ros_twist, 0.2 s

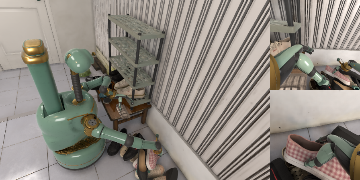R 481 -346 126, -9 59 -80, 60 -61 -51, 59, tips 13 3 105, 18 73 105, 3 76 105. L 344 -102 442, 19 -76 -62, -97 -24 0, 81, tips 13 16 100, 17 -95 101, 3 -94 103. Camera -5 -727 1150, 42 66 -62, 88 -47 9

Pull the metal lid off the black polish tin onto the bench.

right_twist: {linear: {x: 0.000, y: 0.000, z: 0.000}, angular: {x: 0.00, y: 0.00, z: 0.00}}
right_gripper: {position: 0.047}
right_thumb: {thumb_x: -0.019, thumb_y: -0.215, thumb_z: 0.050}
right_index: {index_x: 0.005, index_y: 0.131, index_z: 0.020}
right_middle: {middle_x: 0.000, middle_y: 0.086, middle_z: 0.015}
left_twist: {linear: {x: 0.000, y: 0.000, z: 0.000}, angular: {x: 0.00, y: 0.00, z: 0.00}}
left_gripper: {position: 0.081}
left_thumb: {thumb_x: 0.000, thumb_y: 0.000, thumb_z: 0.000}
left_index: {index_x: 0.000, index_y: 0.000, index_z: 0.000}
left_middle: {middle_x: 0.000, middle_y: 0.000, middle_z: 0.000}
